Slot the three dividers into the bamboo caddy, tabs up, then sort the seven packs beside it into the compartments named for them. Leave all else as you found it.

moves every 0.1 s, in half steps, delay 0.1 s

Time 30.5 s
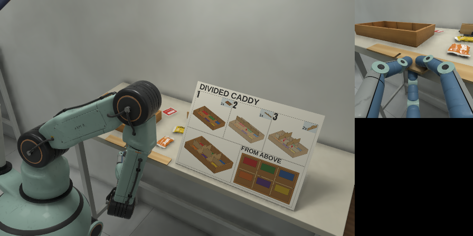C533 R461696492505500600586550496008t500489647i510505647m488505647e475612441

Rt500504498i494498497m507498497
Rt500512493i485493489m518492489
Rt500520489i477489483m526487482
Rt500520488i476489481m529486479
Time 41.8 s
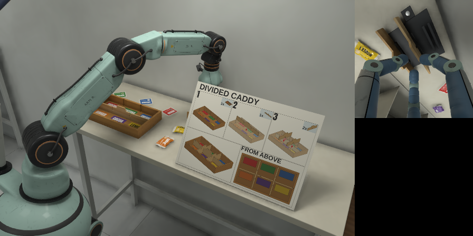C533 R535674547500600500600500496024t500480647i517510646m483510647e460606504

R499512502
R499522502500498500500
R500530500
R502532501
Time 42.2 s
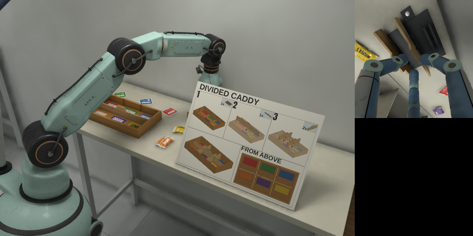C533 R534677547500600500600500497024t500480647i517510646m483510647e460606504

R500530500
R500526500
hold
R500504500
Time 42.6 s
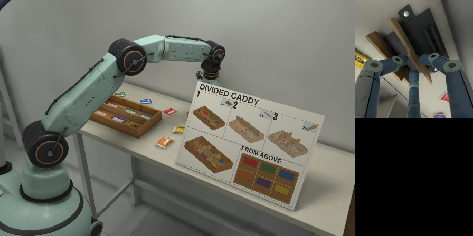C533 R535683547500600500600500497024t500480647i517510646m483510647e460607505

hold
Rt500505500i496498500m504497500
hold
Rt500505500i496498500m504497500
Rt500505500i496498500m505497500
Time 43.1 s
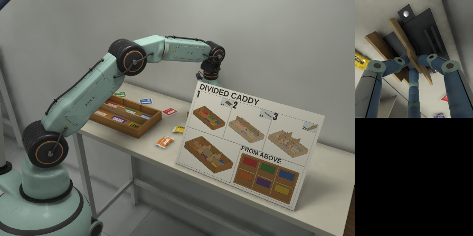C533 R535683547500600500600500497015t500485647i514508647m486508647e460607505

Rt500505500i496498500m505498500
Rt500505500i496497500m505497500
Rt500506500i498498500m505497500
Rt500500499i500500499m505497500
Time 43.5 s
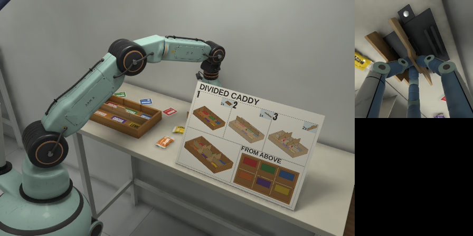C533 R535683547500600500600500497007t500490647i511507647m490505647e460607505

R500502500t500499499m506497499
Rt500509495i487493493m510495493
Rt500518491i478487486m519490485
Rt500523487i472484480m524487479
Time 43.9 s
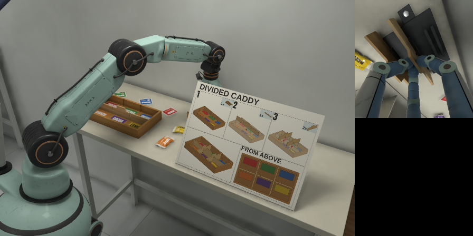C533 R535684547500600500600500497001t500493646i510506646m494503646e460607505

hold
hold
R500486500t500519488
R499470502501504498500
R493458501501516498500
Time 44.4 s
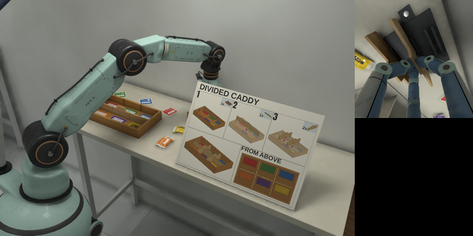C533 R535682548500600500600500496000t500494646i510507646m495503646e460606505

R485452498500526500500
R475452500500532500500
R465450501500534500500
R453450499500536500500
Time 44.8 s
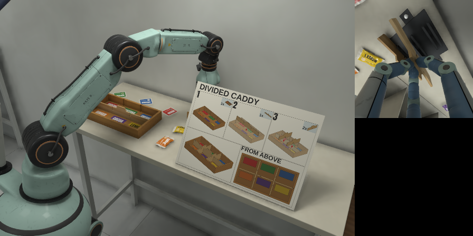C533 R531672548501600500597499476000t500494646i510507646m495503646e455600503

R444454498500536500500
R434458500502536501500
R426462502502536501500
R419468501499536502500
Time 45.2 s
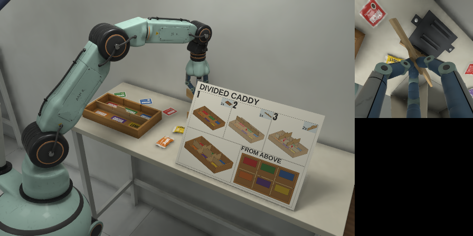C533 R518662548502600501587499451000t500494646i510507646m495503646e443588499

R415476501499536502500
R410482500499536502500
R406488500500536500500
R406496500500534500500
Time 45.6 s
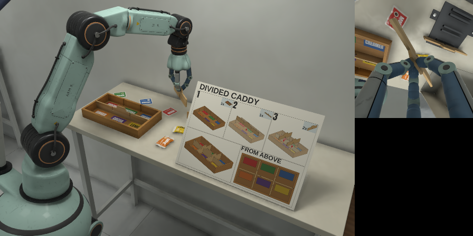C533 R499657548502600500571499430000t500494646i510507646m494503646e429579493

R403500501501536503500
R407508499501536503500
R407514499501536503500
R412520497499534502500
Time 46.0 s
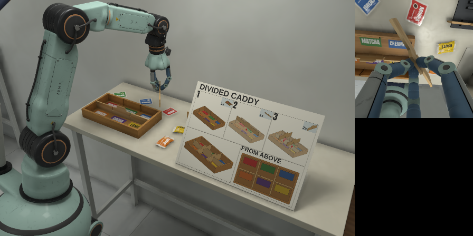C533 R481658548502600500552499415000t500494646i510507646m494503646e420574488

R419524498499536502500
R426528498501536503500
R436530496501534503500
R446534495499534502500
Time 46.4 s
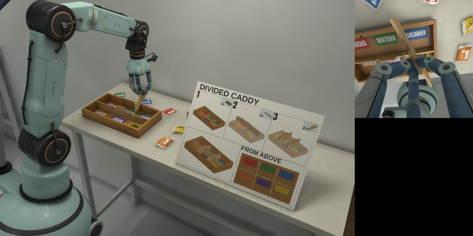C533 R461664547501600500525499403000t500494646i510507646m494503646e412571481

R458534497499534502500
R471532498501532503500
R485528498502528501500
R494516499500516500500
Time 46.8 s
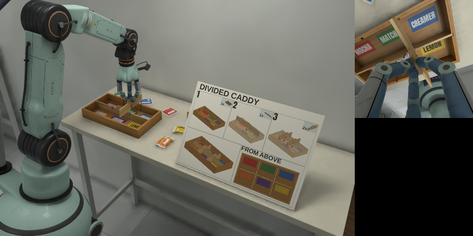C533 R453670546500600499503499400000t500494646i510507646m494503646e411570481

hold
hold
hold
R499500502502494497500
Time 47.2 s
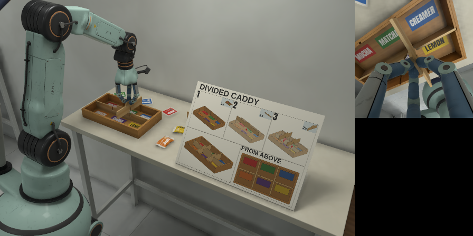C533 R452672546500600499496499400000t500494646i510507646m494503646e412570481

R498502503501492494500
R498506503500494496500
R500508500
R500510500
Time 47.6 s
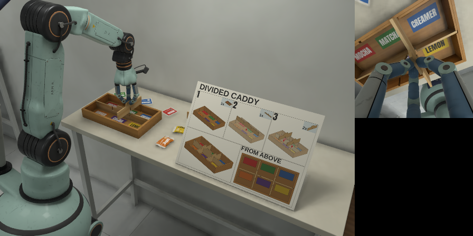C533 R452674546503600500501500400000t500494646i510507646m494503646e411570481

R500510500
R500510500
R500508500501500498500
R500510500
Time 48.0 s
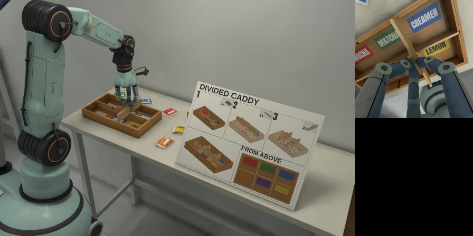C533 R452675546503600500501500400000t500494646i510507646m494503646e412571481

R500510500
hold
hold
R501502503i475483481
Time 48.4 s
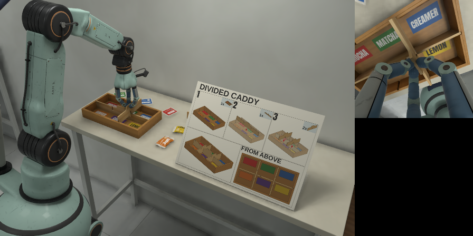C533 R452677546504600500501500400000t500494645i509507646m494503646e412571482

hold
hold
R500494500504500497500
R499490497505498496500
hold
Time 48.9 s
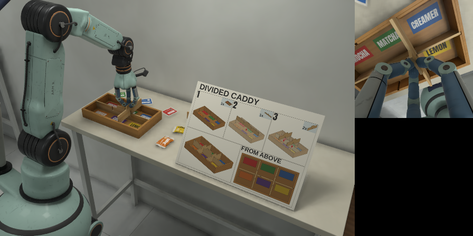C533 R452676546505600502501502400000t500494646i510507646m495503646e411570481

R499502502499500502500
R503508504496500503500
R503510504495500502500
hold
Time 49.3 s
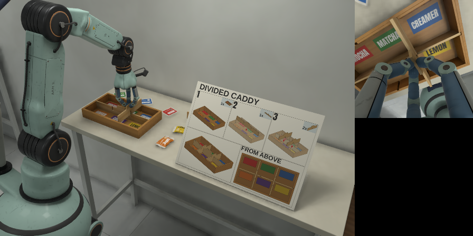C533 R452677546505600501501500400000t500494646i510507646m495503646e411570481

hold
hold
R502508501499500502500
R502516501498500503500
R502522501
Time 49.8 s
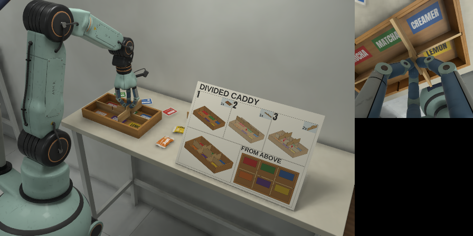C533 R452678547504600499501499400000t500494646i510507646m495503646e412571483

R500524500
R500522500
R500518500
hold
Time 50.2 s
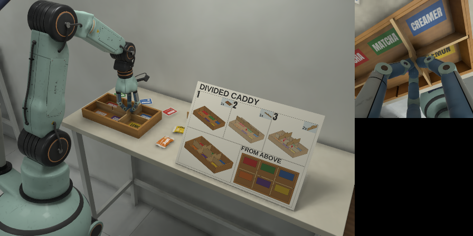C533 R452683547503600499501499400000t500494646i510507646m494503646e414572485

hold
R500502500
hold
Rt500515491i480487486m518490486
Rt500505497i493495496m507496496
Rt500499500i501500500m499500500
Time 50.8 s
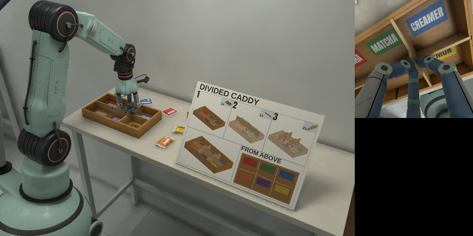C533 R452684547503600499501499400001t500494646i510507646m494503646e414572486

Rt500497500i503501500m497502500
Rt500496500i504502500m496503500
Rt500490500i509505500m491506500
Rt500490500i511505500m490507501
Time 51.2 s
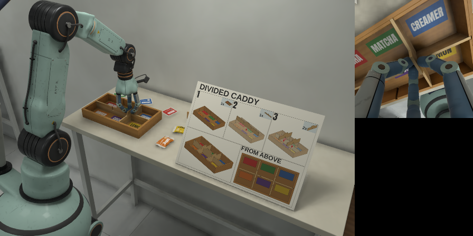C533 R452684547503600499501499400011t500488646i514509646m490505645e414572486

Ri511505500
Ri508503501
Ri505502501m499501500
Ri503501501
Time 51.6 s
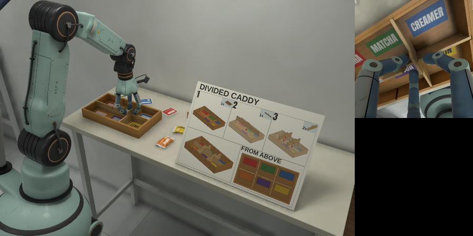C533 R452684547503600499501499400029t500480646i523513646m482510646e414572486

Ri502500501
Ri501500501
Rt500500501i500499502
hold
Ri499499501
R500500500
R500484500i499499501
R507468499502502501500i498499500
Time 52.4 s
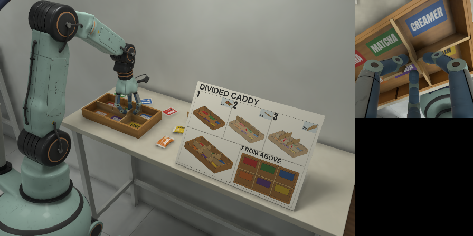C533 R452683547503600499501498400028t500480647i522513647m483510646e414572485

R532458495502512501500i496498499
R564456492500520500500i496498499
R585466490499524502500
R594480491500526500500
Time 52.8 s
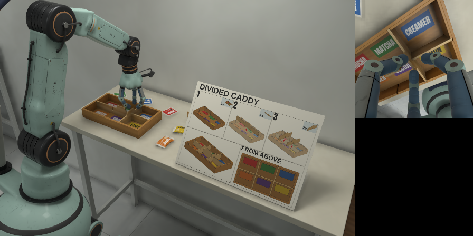C533 R459675546503600499493499400026t500480647i519511647m483510646e414572484

R597488490498526499500
R598490488498524499500i499500500
R600494489499522497500
R601496488499520497500
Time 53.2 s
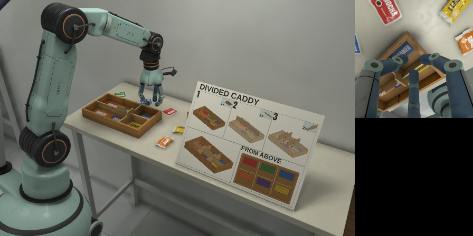C533 R483671543502600498472499404024t500480647i518510647m483510646e425576491

R600498489499518497500
R597500490502518497500
R600504489502518497500
R598504488502516497500
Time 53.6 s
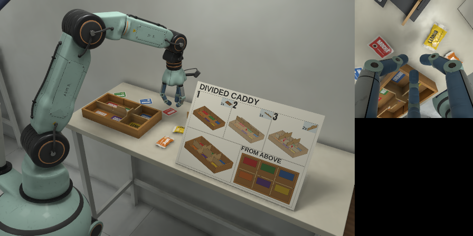C533 R505671541502600499459500409024t500480647i517510647m483510646e437583495

R595506489503514499500
R591510489503514499500
R568516492502510501500
R544516495502508505500
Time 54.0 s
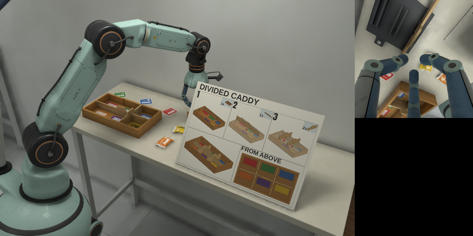C533 R523672539502600500450501413024t500480647i517510647m483510646e448591498

R520510497
hold
hold
R500500500
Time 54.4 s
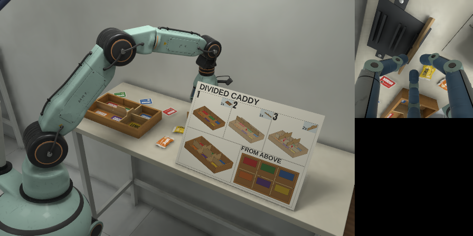C533 R528674538500600500447500415024t500480647i517510647m483510646e453596499

hold
R500506500
R500514500
R500524500
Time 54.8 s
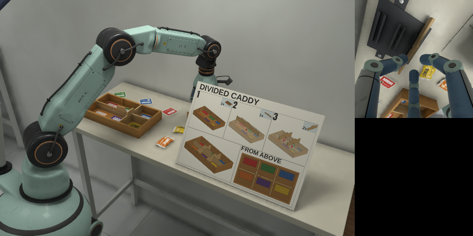C533 R529675538500600500447500415024t500480647i517510647m483510646e453596499

R500532500498500499500
R500532500
R500528500
R500518500
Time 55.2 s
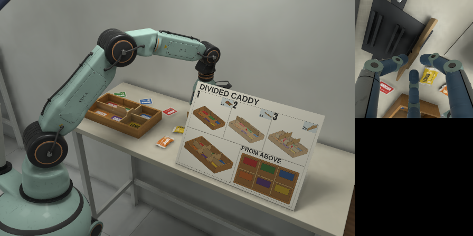C533 R529682538500600500447500415024t500480647i517510647m483510646e454597500

R500508500
R500502500
Rt500506500i496497500m503498501
hold
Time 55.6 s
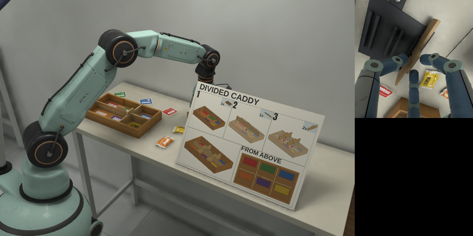C533 R529683538500600500447500415024t500480647i517510647m483510646e455597500

Rt500506500i495497500m504498500
Rt500506500i495497500m505497500
Rt500506500i495497500m505497500
Ri495497500m505497500
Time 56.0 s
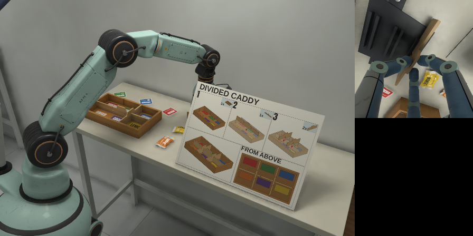C533 R529683538500600500447500415011t500488647i512507647m487508647e455597500

Rt500500499i500499499m506496499
Rm506496499
R500502500m506495499
Rt500507497i494496497m505496497
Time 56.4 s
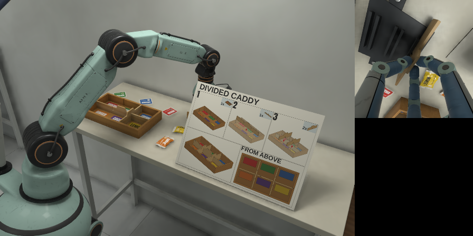C533 R529683538500600500447500415008t500487648i510507647m492506648e455597500

Rt500516492i484491491m513491490
Rt500522487i477486484m521486482
Rt500523486i478485483m522484481
Ri478485482
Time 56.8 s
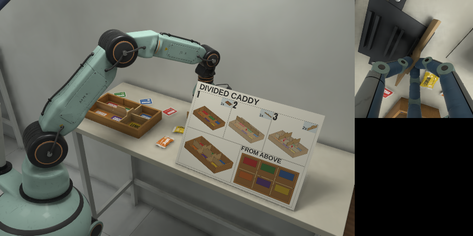C533 R529684538500600500447500415000t500490646i506505645m495505646e455597500

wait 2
R500486500
R497470501501498498500
R483458502500486496500
R467452507499474493500
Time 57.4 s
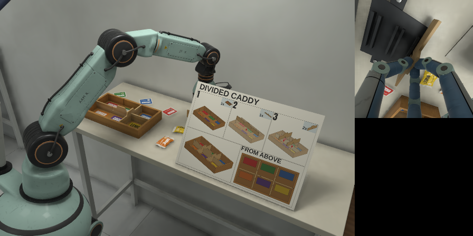C533 R528679538501600500449501414000t500490646i506505645m495505646e452595499

R445454513498468495500
R428460515499466497500m521483482
R412468518498464499500
R404474520497464501500
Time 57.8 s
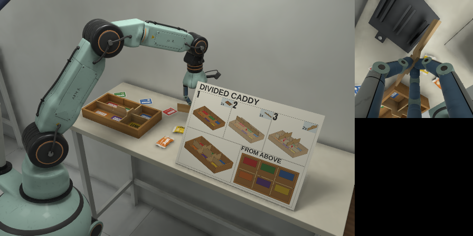C533 R518671540505600500468502405000t500490646i506505645m495505646e443587497

R403480522497464501500
R403482522499464502500
R402486519498464503500
R404490520498464503500
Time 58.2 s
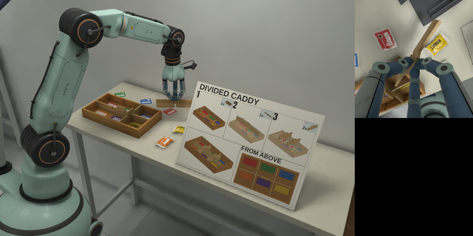C533 R497666545505600500495500400000t500490646i505505645m495505646e429578493

R406492521500464504500
R407494519500464504500t501522487m520482482
R410498518501464503500
R414500519501464503500
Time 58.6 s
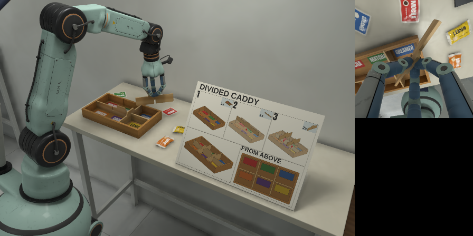C533 R476665549504600500522500402000t500490646i505505645m495505646e419574488

R417500518501464503500
R420500517501464503500
R424504517501466503500
R427506516501464503500
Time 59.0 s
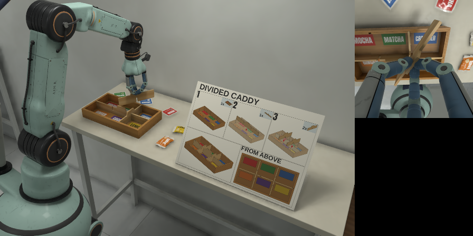C533 R458665553503600502547500412000t500490647i505505645m495504646e413571483

R432510515500464504500
R435512514500464504500
R443514512499466502500
R450520511497466501500
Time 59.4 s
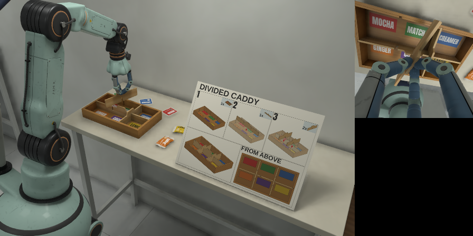C533 R443667556501600502569501428000t500490647i505505645m495504646e411570481

R463524509497468501500
R478524506497476501500
R490516501499486502500
Rt501522487m519481482
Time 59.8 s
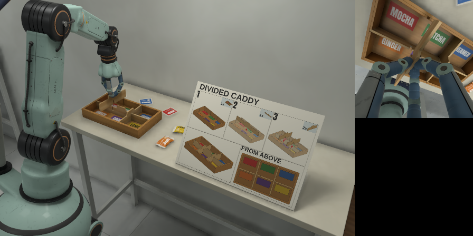C533 R435672558501600500584499445000t500490647i505505645m495504646e411571483

Rt501522487
Rt501522487
Rt501523486
R499502502503496504500t501523486i479486483
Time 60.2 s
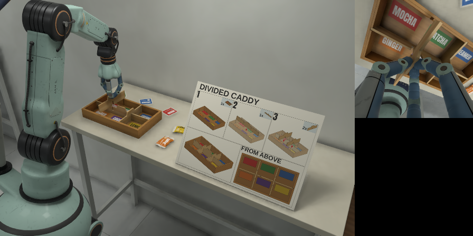C533 R434672558500600500585500447000t500489647i505505645m494504646e411571484

R501504503504494505500t501523486
R502506501503496504500t501523486
R500508500t501523486
R500510500t501523486
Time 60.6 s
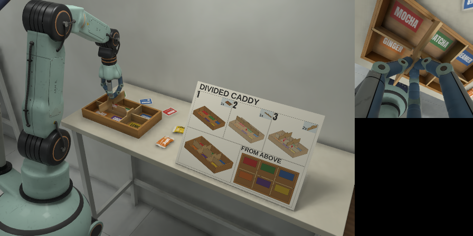C533 R434673558498600502586503449000t500489647i505505645m494504646e411571484

R500510500t501523486
R498510499t501523486m519481482
R498508499t501523486
R500510500t501523486
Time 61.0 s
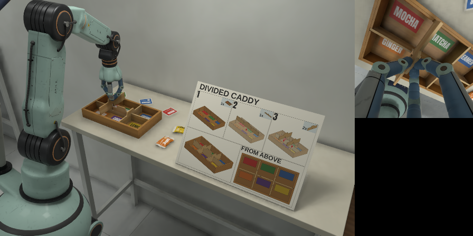C533 R434675558497600502586503450000t500489647i505505644m494504646e411571485

R500512500t502523486
Rt502523486
R501502503t502523486
Rt502523486m519481482
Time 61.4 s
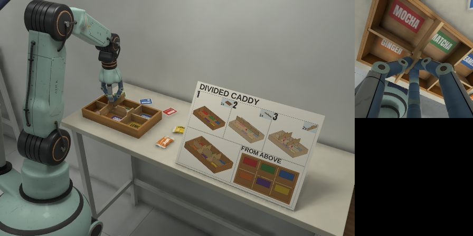C533 R434677558497600502586503450000t500489647i505505644m494504646e412571485

Rt502523486
Rt502523486
R500494500504500497500t502523486
R499490497506498497500t502523486
Rt502523486
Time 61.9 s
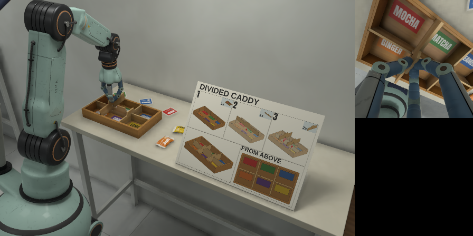C533 R434677558498600503586503450000t500489647i505505644m494504646e411571484

R500502500499500502500t502523486
R503508504496500503500t502523486
R503510504495500502500t502523486m518481482
Rt502523486
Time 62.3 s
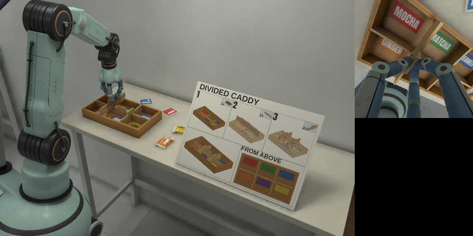C533 R434677558498600503587504451000t500489647i504505644m494504646e411571484

Rt502523486
Rt502523486
Rt502523486
Rt502523486
R501494503t502523486
R501484503t502523486
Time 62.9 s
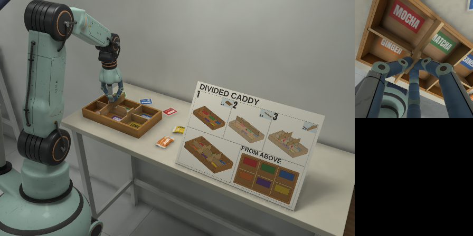C533 R434677558498600502587503451000t500489647i504505644m494504646e412571485

R502480501t502523486
R500480500t502523486
R500488500t502523486
Rt502523486
